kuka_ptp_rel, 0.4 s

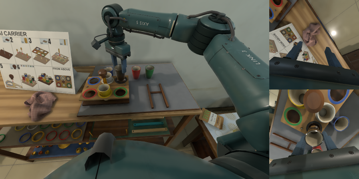R joints 101 15 -92 72 -80 94 -67, 530 -52 933, 1 0 -100, 83 56 1, 51. L joints 103 66 -72 96 -82 111 -119, 444 367 1036, 12 -6 -99, -48 87 -11, 70. Torso joints 282. Base. Head -14 46. Camera 107 -20 1211, 67 -17 -72, -25 -97 0

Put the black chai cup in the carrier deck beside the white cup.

R: PTP_REL {A1 -3.28, A2 0.62, A3 -1.54, A4 1.65, A5 -2.34, A6 -3.40, A7 0.69}
R: GRIP(41.3)
L: PTP_REL {A1 0.00, A2 0.06, A3 0.01, A4 0.06, A5 0.02, A6 -0.01, A7 0.00}
